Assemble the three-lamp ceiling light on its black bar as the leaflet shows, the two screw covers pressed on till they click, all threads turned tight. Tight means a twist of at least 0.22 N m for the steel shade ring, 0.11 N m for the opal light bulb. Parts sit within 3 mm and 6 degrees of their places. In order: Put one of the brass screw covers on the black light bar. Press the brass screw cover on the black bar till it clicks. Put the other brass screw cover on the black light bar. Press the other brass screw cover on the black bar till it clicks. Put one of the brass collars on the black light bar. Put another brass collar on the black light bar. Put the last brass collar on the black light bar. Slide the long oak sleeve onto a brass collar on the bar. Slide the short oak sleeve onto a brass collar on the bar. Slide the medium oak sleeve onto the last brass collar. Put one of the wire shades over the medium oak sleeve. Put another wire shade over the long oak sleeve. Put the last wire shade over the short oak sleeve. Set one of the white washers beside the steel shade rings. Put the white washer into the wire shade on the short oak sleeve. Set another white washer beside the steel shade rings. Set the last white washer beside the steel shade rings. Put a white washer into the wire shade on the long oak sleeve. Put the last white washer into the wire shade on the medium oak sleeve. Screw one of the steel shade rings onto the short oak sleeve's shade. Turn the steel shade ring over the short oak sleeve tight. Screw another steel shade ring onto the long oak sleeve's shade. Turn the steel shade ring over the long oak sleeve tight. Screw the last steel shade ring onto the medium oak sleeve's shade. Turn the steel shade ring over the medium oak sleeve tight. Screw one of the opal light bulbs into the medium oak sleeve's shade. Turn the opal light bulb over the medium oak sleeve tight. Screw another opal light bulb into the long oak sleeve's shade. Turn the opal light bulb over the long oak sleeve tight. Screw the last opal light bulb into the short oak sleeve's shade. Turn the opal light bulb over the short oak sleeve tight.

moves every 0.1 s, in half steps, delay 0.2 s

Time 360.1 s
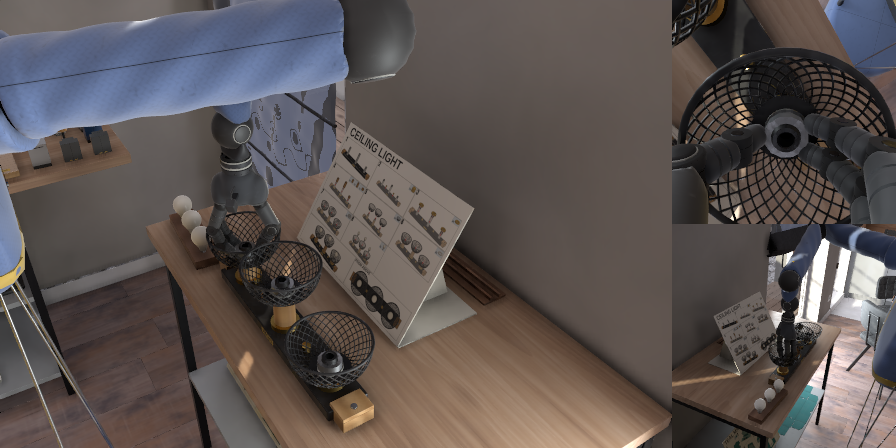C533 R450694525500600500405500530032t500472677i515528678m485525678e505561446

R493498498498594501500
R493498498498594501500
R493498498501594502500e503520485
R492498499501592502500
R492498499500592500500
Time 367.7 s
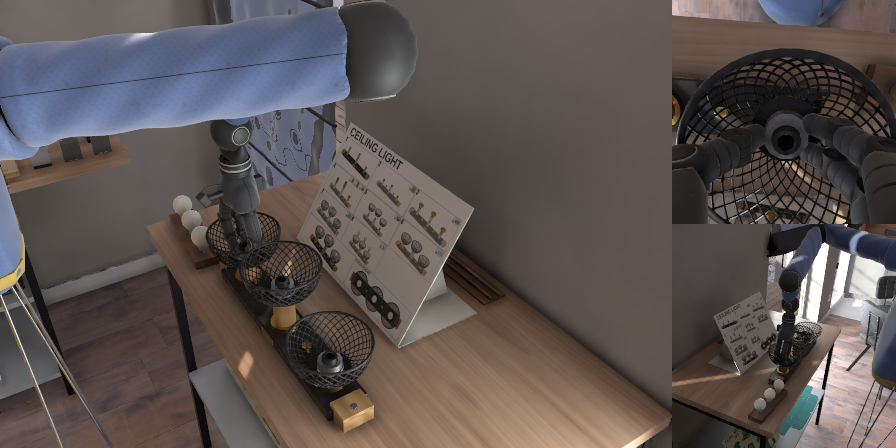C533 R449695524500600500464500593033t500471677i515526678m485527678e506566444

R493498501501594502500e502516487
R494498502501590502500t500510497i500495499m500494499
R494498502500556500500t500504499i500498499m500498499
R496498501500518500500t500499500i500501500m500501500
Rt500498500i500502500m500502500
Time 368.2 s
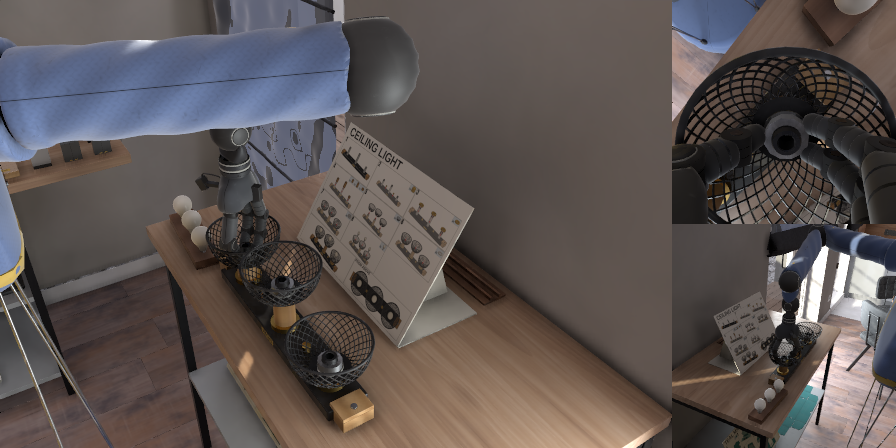C533 R449695524500600500540500592033t500471677i515527678m485527679e506570443

R496498501500496500500t500496500i500503500m500503500
R496498501500464500500t500496500i500504500m500504500
R497498500500426500500i500503500m500503500e499492498
R499498498500410500500
R500498500499408498500e498484504
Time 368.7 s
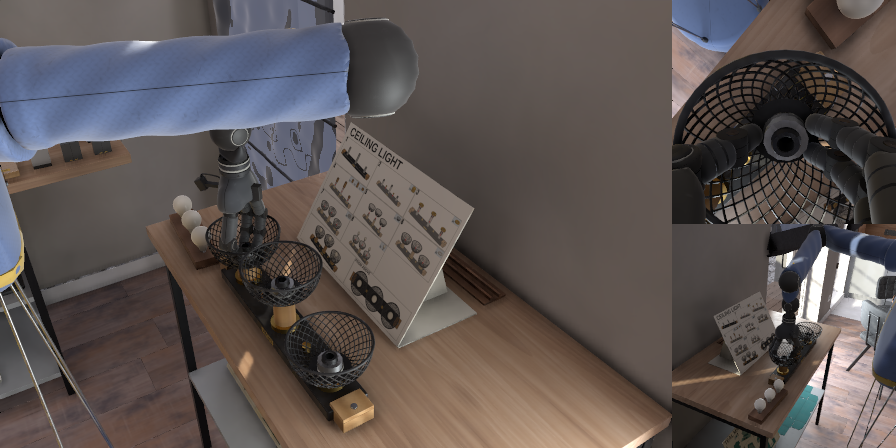C533 R449695524500600500514500599041t500467677i515531678m485531679e506569443

R500498503499408498500
R497498503500406500500e498486501
R497498500500406500500
R498496501500408500500e498484501
R498496501500406500500
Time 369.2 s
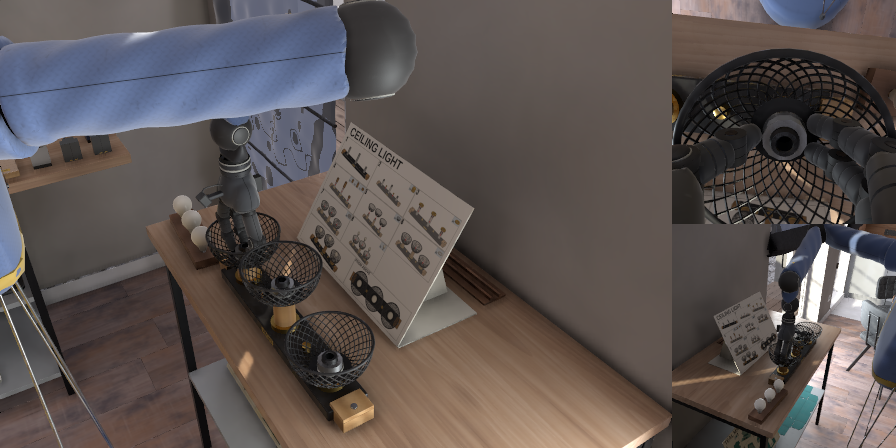C533 R449695524500600500432500573042t500467677i515531678m485532678e505565445

R498498501500408500500e498484501
R497500503502406499500
R497496503502406499500t500501500
R497496503499406498500e497482508
R497498503499408498500
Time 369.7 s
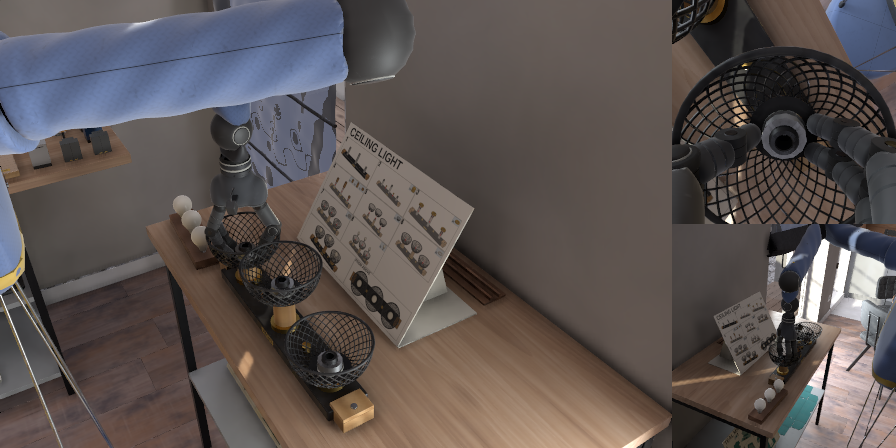C533 R449695525500600500401500483042t500467677i515531678m485532678e505560447

R497498503500408500500e498482501
R496498501500408500500
R496496501500408500500
R496498501500408500500e497482503
R496498501502406499500
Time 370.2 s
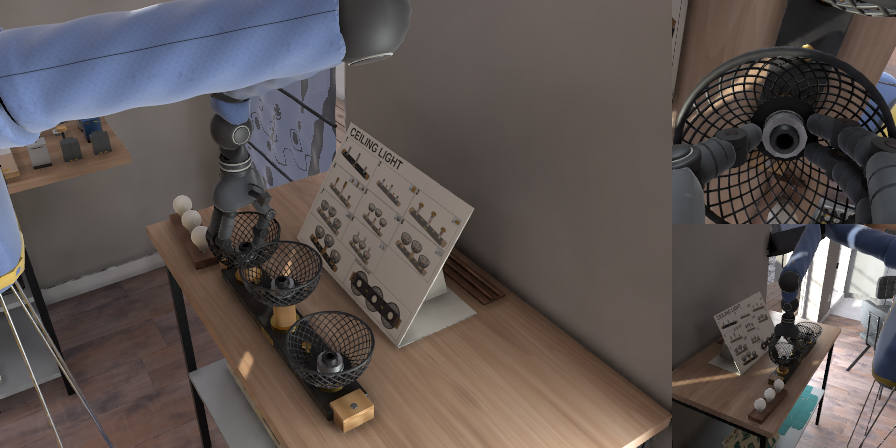C533 R449695525500600500451500413042t500467677i515531678m485532678e503555450

R496496501502406499500
R496496501500408500500e497482503
R497498500499406498500
R496498501499406498500
R494498500500406500500e495482504
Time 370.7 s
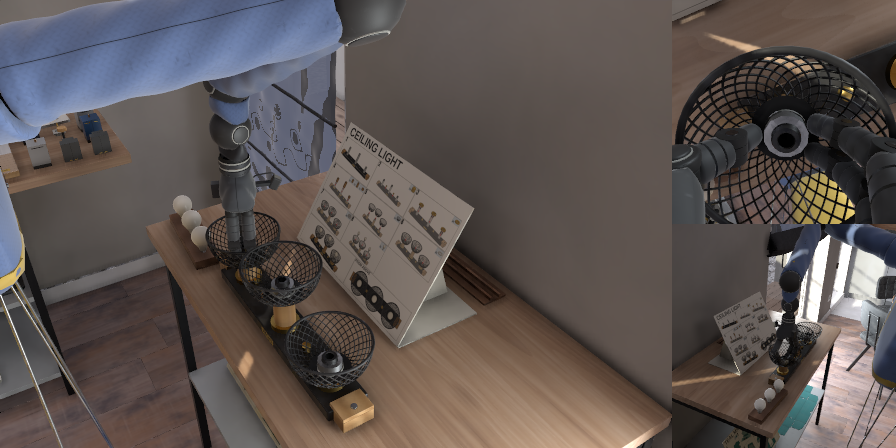C533 R449695525500600500529500404042t500467677i515531678m485532678e502549453

R496498498500408500500
R496496498500408500500
R496496498500406500500e494480505
R497498500500406500500t500506500i500495500m500494500
R498498501500406500500
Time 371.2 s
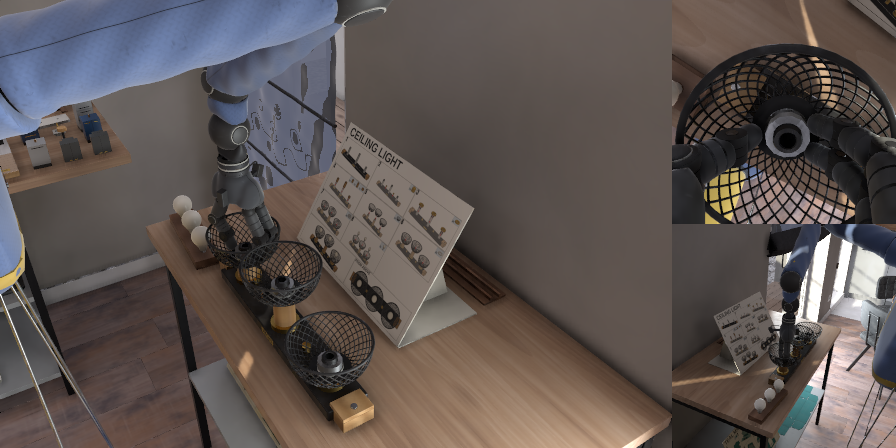C533 R448695525500600500593500463042t500467677i515531678m485532678e500543456

R497498500500412500500i500499500e492482509
R497496500500444500500t500506500m500499500
R496496501500480500500t500503499i500496499m500496499
Rt500507497i500492498m500493497
Rt500510496i500489497m500489496
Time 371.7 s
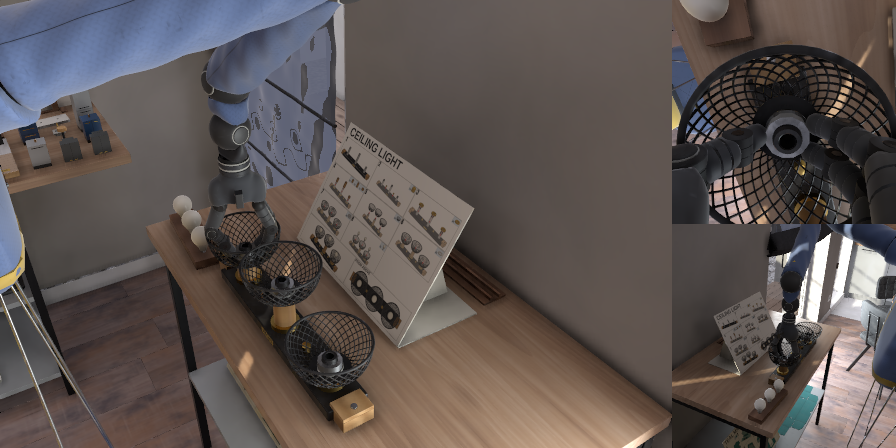C533 R448695524499600500597501524033t500474677i515530678m485529679e498539458

R497498503500504500500t500512496i500488497m500488496
R497496503500536500500t500518493i500484495m500484495
R495496504500576500500t500519493m500483495
R495496504500594500500t500520492i500484495
R495496504500596500500t500519493m500483495e508522488
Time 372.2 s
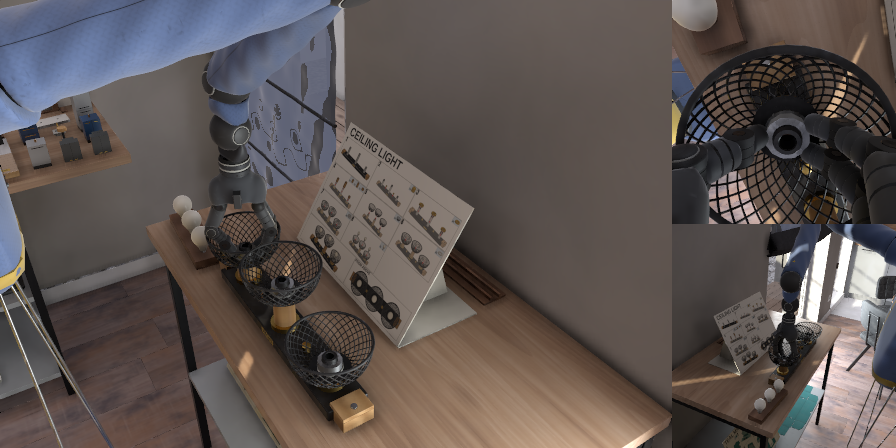C533 R449695525499600500599501487030t500474676i515528678m485527678e499542457

R498496504500596500500
R498496504500596500500
R498496504500598500500e507522486
R498496501500596500500
R498496501500596500500
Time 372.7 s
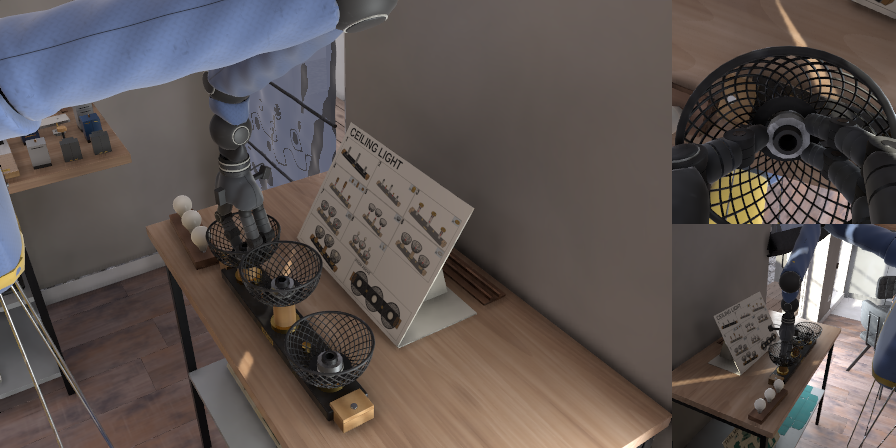C533 R449695525500600500549500413030t500475676i515528678m485527678e501547454

R498496501500596500500e507520486
R498496501500596500500
R498496501500596500500
R500496500500596500500e505520485
R500496500500594500500
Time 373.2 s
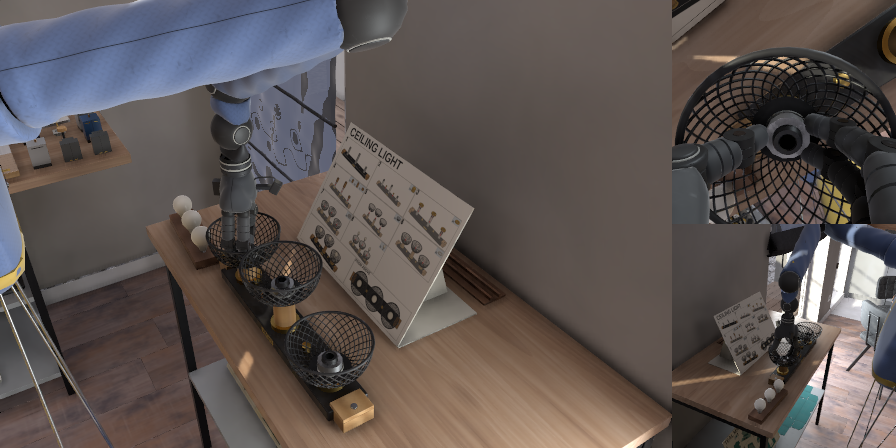C533 R449695526500600500461500408030t500474676i515528678m485527678e503553451

R497496500500590500500
R497496500500572500500e505514488
R497496500500556500500
R497496500500550500500
R497496500500550500500
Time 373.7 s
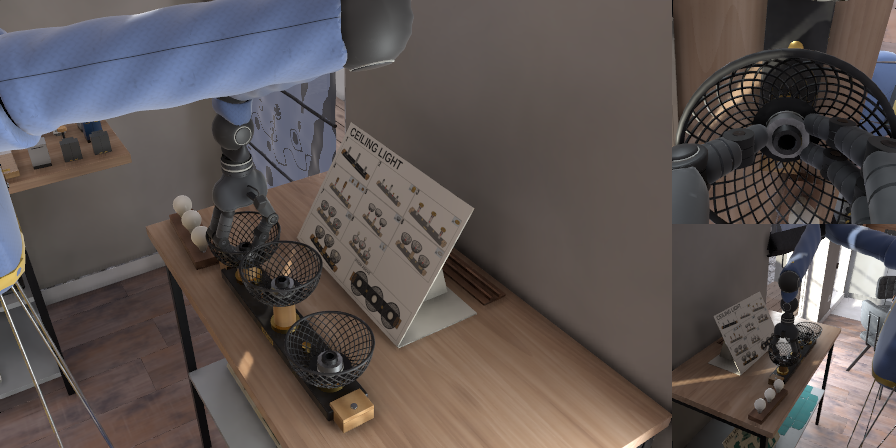C533 R450695525500600500413500452030t500474676i515527678m485526678e504557449

R497496500500548500500
R497494500500550500500e502506490
R497494500500550500500
R497496500500548500500t500516494i500487496m500486495
R497496500500550500500t500514495i500489497m500488496
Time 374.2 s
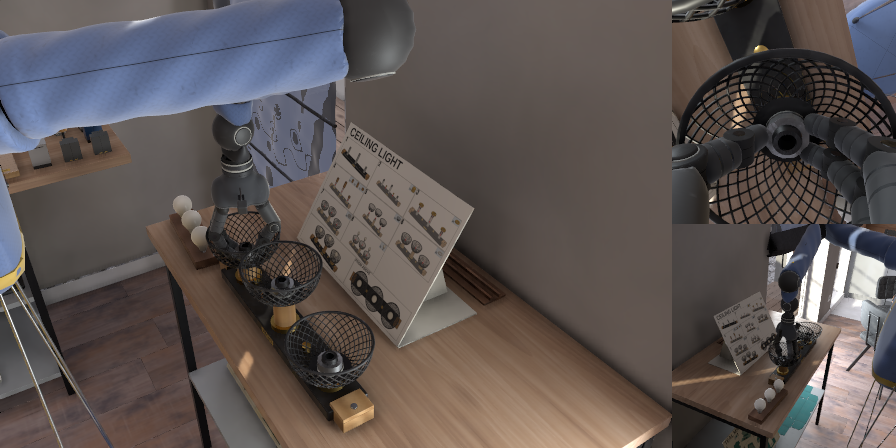C533 R450695525500600500400500502030t500474676i515527678m485526678e505560447

R497494500500550500500t500516494i500487496m500486495
R497496500500550500500t500518493i500486496m500484495e500508494
R496496501500550500500t500520492i500484495m500483494
R496494501500550500500
R497494500500546500500m500484495
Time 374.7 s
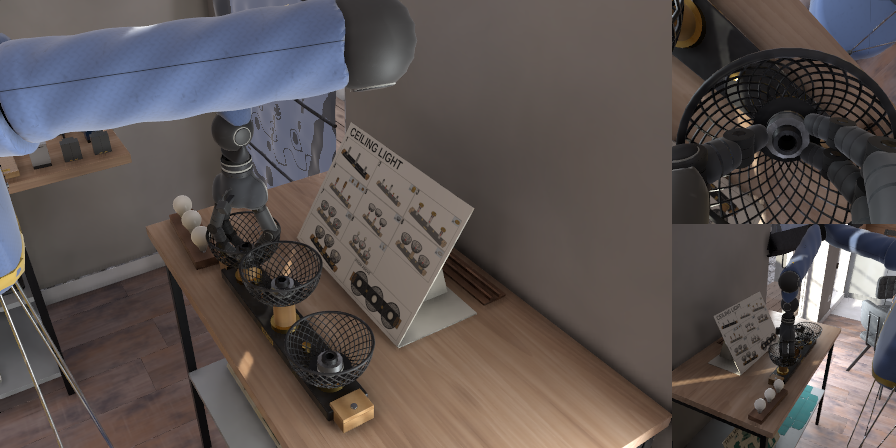C533 R450695525500600500410500543030t500474676i515527678m485526678e505563446

R497494500500536500500
R497498500500498500500
hold
hold
hold
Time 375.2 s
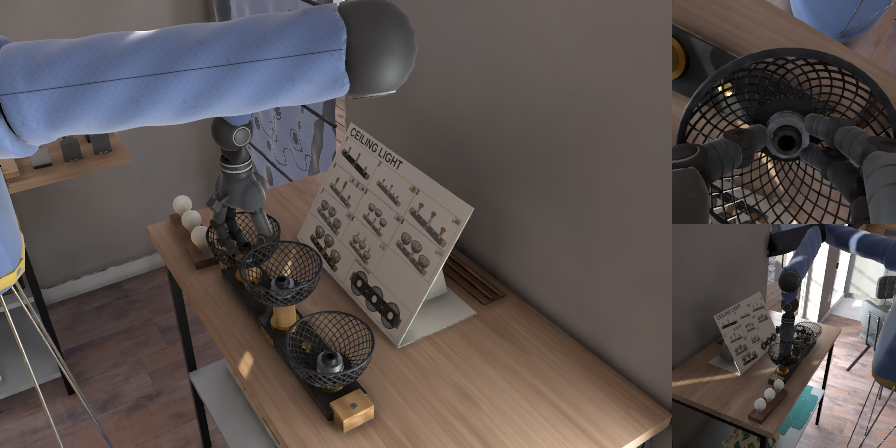C533 R450695525500600500418500557030t500474676i515527678m485526678e505564445

hold
R496498501500514500500t500518493i500486496m500485495
R496498501500526500500t500514495i500489497m500489496
R497496500500532500500t500515495m500488496
R497498500500498500500t500517494i500488497m500486496
hold
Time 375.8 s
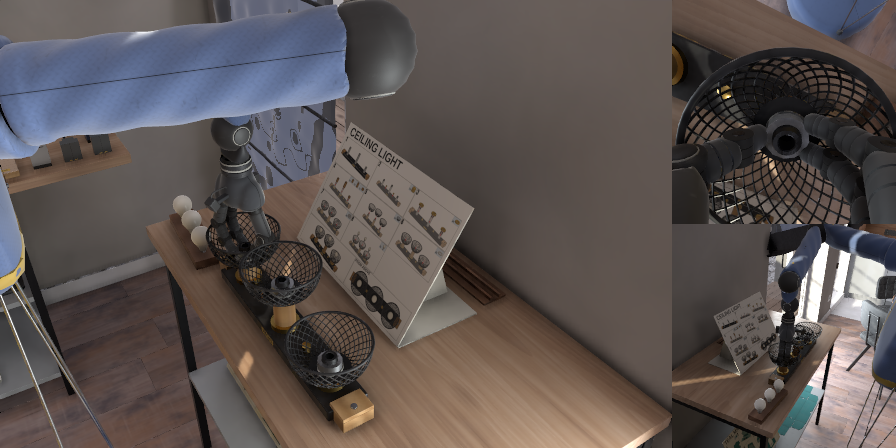C533 R450695524500600499426501567030t500474676i515527678m485526678e505565445

hold
R497498503500502500500
hold
Rt500515495i500489497m500487496
Rt500507498i500495499m500494499
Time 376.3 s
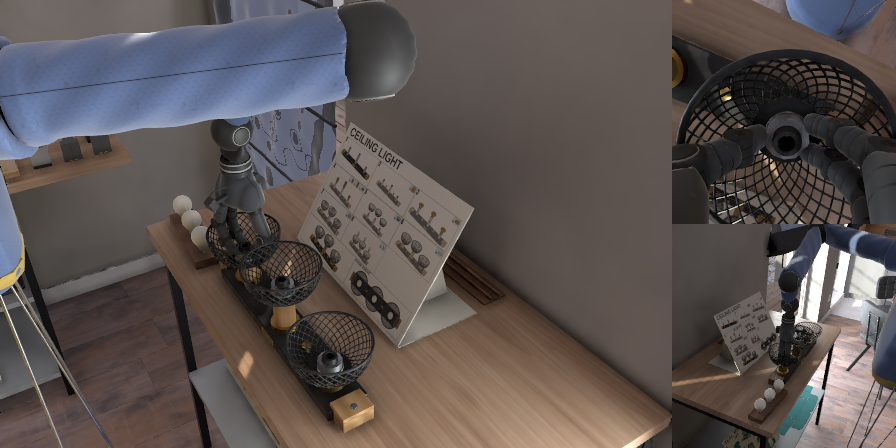C533 R450695524500600499423501564030t500474676i515527678m485526678e505566445

Rt500499500i500501500m500501500
Rt500498500i500502500m500502500
R498498501t500497500i500503500m500503500
Rt500497500i500504500m500504500
hold
Rt500497500m500502500
Ri500500499
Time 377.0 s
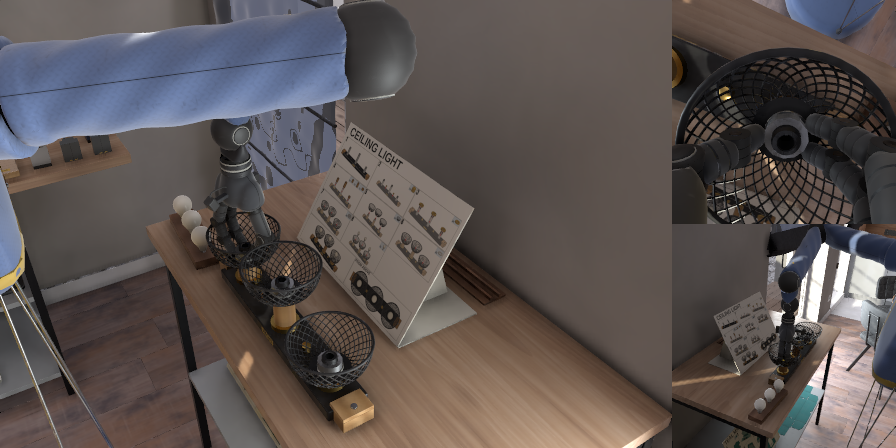C533 R450695525501600499423501564038t500470677i515531678m485531678e505565445

Ri500499500
Rt500497500
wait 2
R499480498
R499454498
R492426507e495448491
R483410517500496500500t500498500i500502500m500502500e493432501
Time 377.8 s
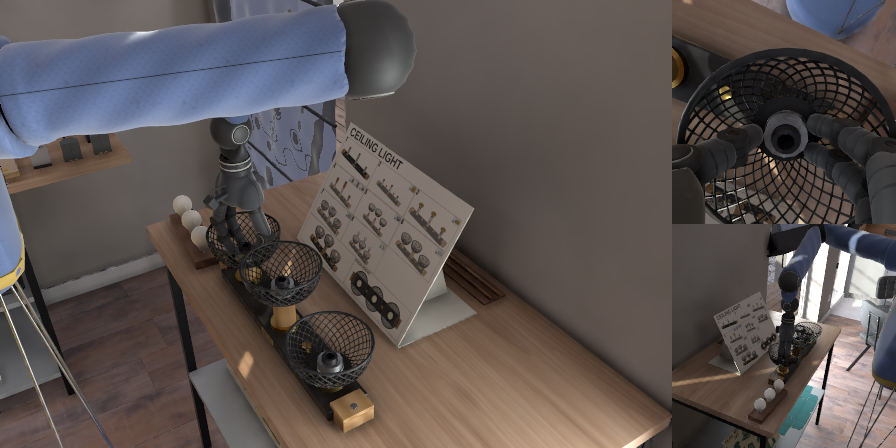C533 R450691524501600499423501564042t500467676i515531678m485531678e505562444

R466420540500476500500t500497500i500503500m500503500e486442533
R447448564500448500500e473432576
R436480582498432501500i500502500e461442611
R431504589498430501500e460476616
R431518586500430500500e464506608
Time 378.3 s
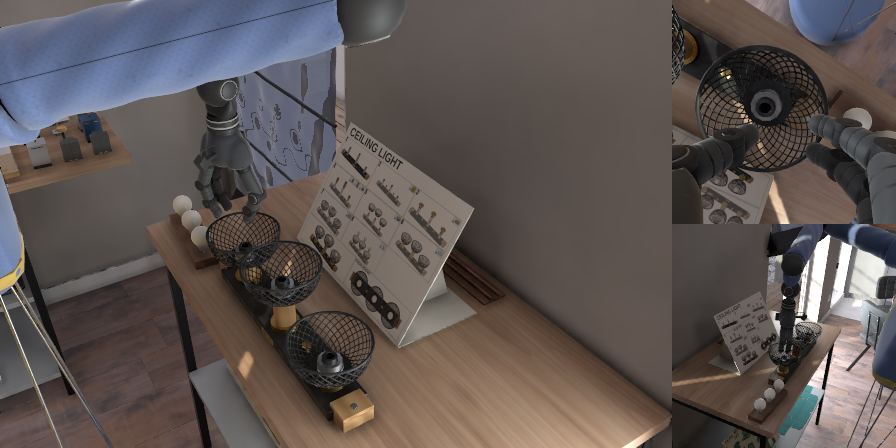C533 R440674537501600500406501535047t500464676i515534678m485534678e499544461

R433520582502430499500e463510601
R432520583501430502500e459508596
R431520586501428502500
R431520586503430500500
R431520586503430500500
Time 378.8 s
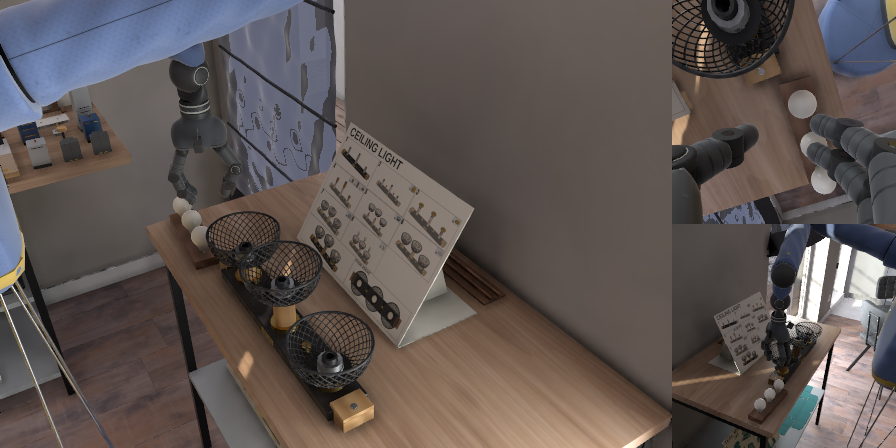C533 R424680559500600499403500475048t500464676i515534678m485534678e486545491

R434522583502432499500e441508588
R439526576502436499500e448524577
R452530557501450502500e463536555
R469532535501470502500e478532535
R486522517503486500500
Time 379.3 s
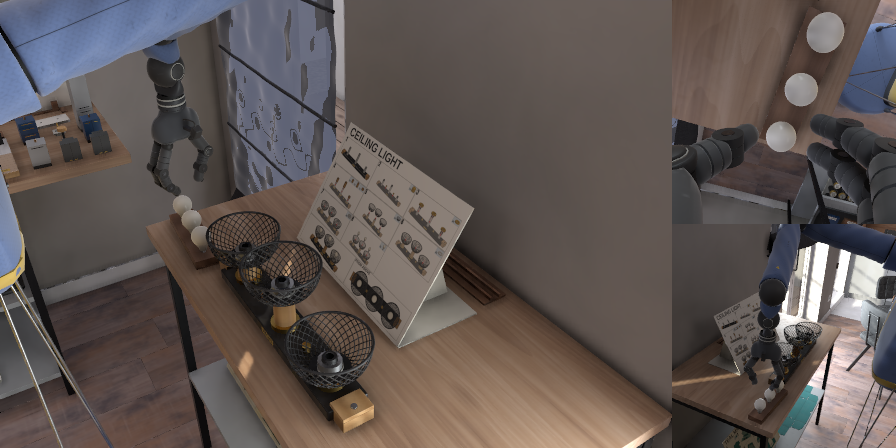C533 R406688582500600499440499420048t500464676i515534678m485534678e471550514

hold
hold
hold
hold
R497500500
